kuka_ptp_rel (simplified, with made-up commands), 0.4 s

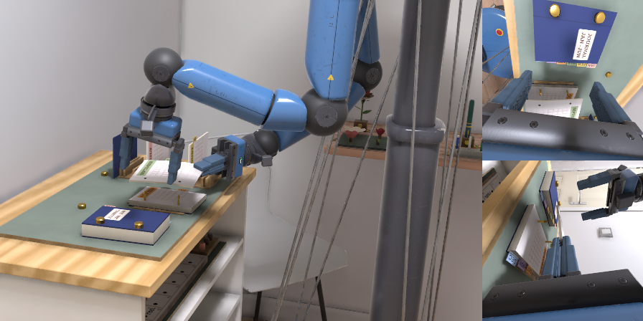R joints -31 -20 84 125 -33 -52, 349 64 947, 53 84 -10, -8 17 98, 4. L joints 12 -7 117 11 -102 -105, 418 245 992, 17 -16 -97, 98 -8 19, 94. Torso joints 835. Base. Camera 11 1573 1412, 16 -95 -27, -98 -17 4

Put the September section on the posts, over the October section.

R: PTP_REL {A1 -3.38, A2 1.16, A3 -4.72, A4 13.31, A5 0.63, A6 -9.26}
R: GRIP(0.0)
